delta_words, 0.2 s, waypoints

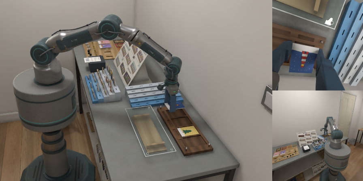R 205 904 1367, -4 99 13, -26 -14 96, 71. Base. Camera 974, 2 52 85, 100 -3 0

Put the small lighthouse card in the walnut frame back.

R right 8 down 11 near 3 tipright 1 close 2 B500500500
